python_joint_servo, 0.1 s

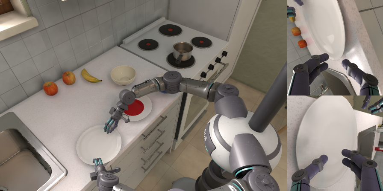R joints 82 34 92 63 -65 -42 -40, 505 -113 51, 45 64 -62, 36 51 78, 20, tips 0 -16 96, 8 15 97, -8 15 97. L joints 91 21 69 50 -29 -34 -79, 528 50 55, 46 -66 -59, -3 65 -76, 19, tips 0 15 96, 8 -14 97, -8 -15 97. Torso joints 331. Camera 324 386 812, 3 -69 -72, -100 -4 -1
right.servo_j([1.438, 0.587, 1.614, 1.099, -1.129, -0.733, -0.700])
right.gripper.move(0.020)
right.move_thumb(0.000, -0.016, 0.096)
right.move_index(0.008, 0.015, 0.097)
right.move_middle(-0.008, 0.015, 0.097)
left.servo_j([1.597, 0.374, 1.198, 0.866, -0.505, -0.589, -1.370])
left.gripper.move(0.019)
left.move_thumb(0.000, 0.015, 0.096)
left.move_index(0.008, -0.014, 0.097)
left.move_middle(-0.008, -0.015, 0.097)
torso.move(0.331)

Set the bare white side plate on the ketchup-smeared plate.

right.servo_j([1.389, 0.602, 1.725, 0.952, -0.974, -0.932, -1.040])
right.move_index(0.008, 0.016, 0.096)
right.move_middle(-0.008, 0.016, 0.096)
left.gripper.move(0.018)
left.move_thumb(0.000, 0.015, 0.097)
left.move_middle(-0.008, -0.014, 0.097)
